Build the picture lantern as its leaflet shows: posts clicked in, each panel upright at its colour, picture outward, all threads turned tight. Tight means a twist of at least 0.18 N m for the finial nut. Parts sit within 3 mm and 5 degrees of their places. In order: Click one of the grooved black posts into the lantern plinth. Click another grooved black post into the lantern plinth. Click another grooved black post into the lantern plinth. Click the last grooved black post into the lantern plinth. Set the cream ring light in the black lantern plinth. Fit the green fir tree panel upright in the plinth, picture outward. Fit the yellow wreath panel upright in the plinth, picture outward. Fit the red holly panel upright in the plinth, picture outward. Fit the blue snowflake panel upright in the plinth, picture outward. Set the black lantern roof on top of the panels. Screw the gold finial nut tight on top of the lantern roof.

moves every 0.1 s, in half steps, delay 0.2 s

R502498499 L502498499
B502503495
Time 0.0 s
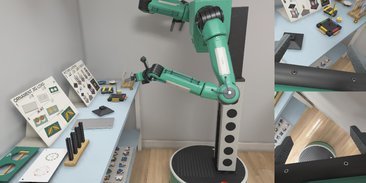C519 R584542766473594523575506566110e519484707 L493594586444536575581506558110e609598515

B506509484
B511517469
R499498496 B517525454
B522531443
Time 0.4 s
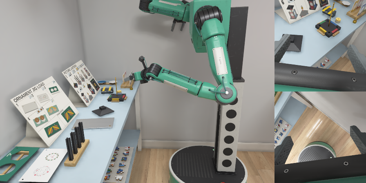C519 R587542766474594523577506563110e520484708 L491593588447536577583506555110e605598514

B525535436
B526537432
B525536432
B524533437
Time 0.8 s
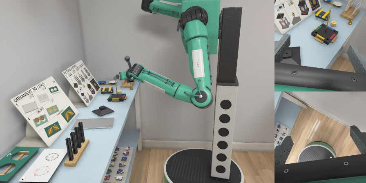C519 R601542757479594528587506548110e524484712 L473594600462536585592505539110e576598507

B521530445
B516524456
B511516470
B505508486
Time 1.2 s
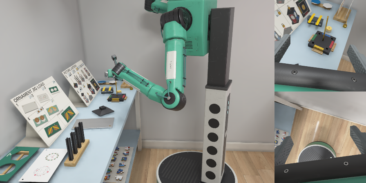C519 R614542745485594532595506530110e532484718 L459594617479536591598505520110e536598506

hold
hold
hold
hold
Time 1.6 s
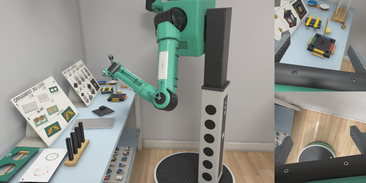C519 R616542744485594532596506528110e533484718 L458594619482536591598506518110e532598506

hold
hold
hold
hold
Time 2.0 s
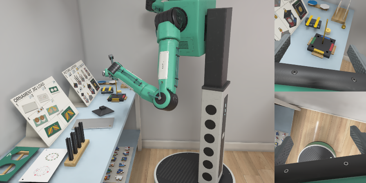C519 R616542744485594532596506528110e532484718 L457594619482536591598505518110e532598506

L494522502500500500494
L485548505500500500481
L476572505
L471590501500500500488
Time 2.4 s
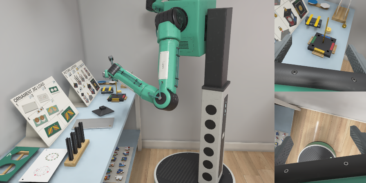C519 R616542744485594532596506528110e533484718 L456598619482536591598506518094e532598506

L464594490
L457590476500500500487
L452582458
L448570447500500500490
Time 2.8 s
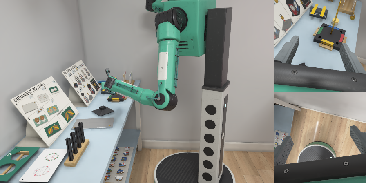C519 R616542744485594532596506528110e533484718 L448620618482536592598505517066e531600510

L450552440
L456536440498506501495
L467526447494518502500
L479516458494528500496
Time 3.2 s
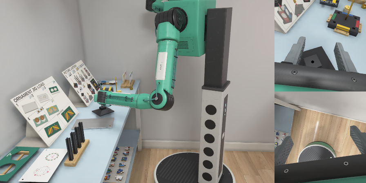C519 R616542744485594532596506528110e533484718 L438632607483536592599505516051e528600511

L487510464493534498500
L492508469492536500500
L493506471492538502500
L493504471492538500500
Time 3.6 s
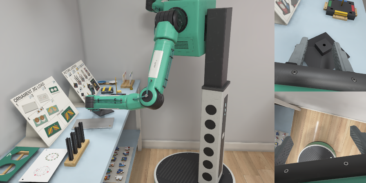C519 R616542744485594532596506528110e533484718 L433635598504540592600505494047e516596509

L493504471492536500500
L495504470492536502497
L494504468492536502497
L492502467492536502500
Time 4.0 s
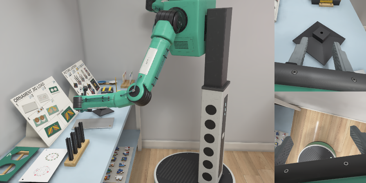C519 R616542744485594532596506528110e533484718 L431637591531545583593505462044e498589512

L492502469493538504500
L494502468495538504500
L492502467493536504500
L492502467493536504500
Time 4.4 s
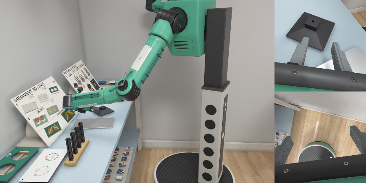C519 R616542744485594532596506528110e533484718 L429638583553550569578505437044e485583517

L492502467495536506500
L492500467495536506500
L491500465494538506500
L491500465494538506500
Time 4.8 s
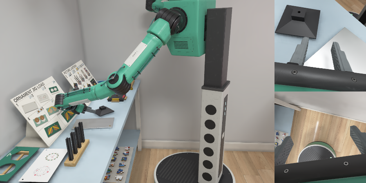C519 R616542744485594532596506528110e533484718 L426639576567554551558505419044e474578524

L489500466495536506500
L489500466496538508500
L489500466496538508500
L489500466498536507500
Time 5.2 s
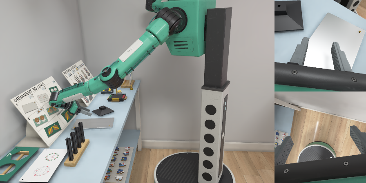C519 R616542744485594532596506528110e533484718 L424640569575558531536504407044e467573531

L489498466498536507500e473472534
L489498466498538507500e475472529
L487498464499538509500
L487498464499536509500
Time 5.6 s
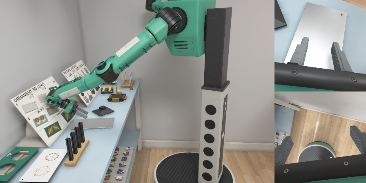C519 R616542744485594532596506528110e533484718 L420640560578562505504504400044e460566539

L487498464498536507500
L487498466500536506500
L487498466502538508500
L487498466502538508500
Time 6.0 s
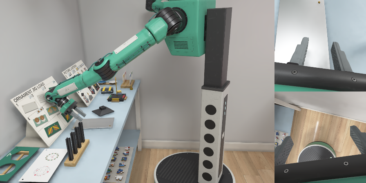C519 R616542744485594532596506528110e533484718 L417640553574566486479503402044e459564540

L487498466500536506500
L486498467500536506500
L483496465502536508500
L486496467504536507500
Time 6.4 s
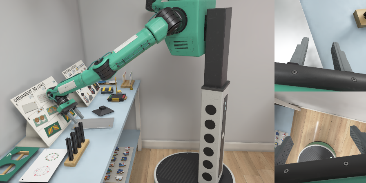C519 R616542744485594532596506528110e533484718 L413641546564570467452502412044e459563537

L486496467504536505500
L484496469504538505500
L484496469504538505500
L484496467506536505500
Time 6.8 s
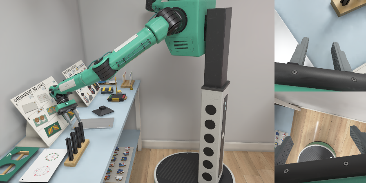C519 R616542744485594532596506528110e533484718 L408640538547574451426502432044e460561527

L484496469506536505500
L484494469506536505500
L484494469506536505500
L484494469506536505500
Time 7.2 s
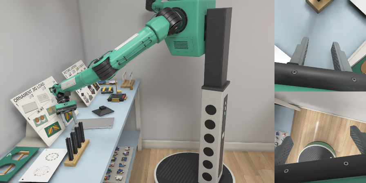C519 R616542744485594532596506528110e533484718 L404640531529577444410502456044e462558518

L485496471507536502500
L483494472507536502500e506476467
L483494472507536502500
L484492469507536502500
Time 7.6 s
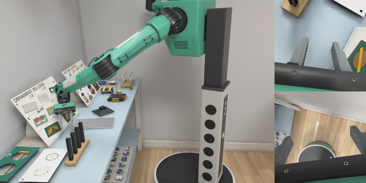C519 R616542744485594532596506528110e533484718 L401639525514580442402501479044e463555511

L482492462505534503500
L476488451505532503500
L474482431504520501500
L473474412502508499500
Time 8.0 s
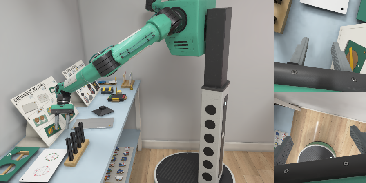C519 R616542744485594532596506528110e533484718 L396638517497583444400500506044e466549502

L477464405
L486454408
L508444424
L533434446
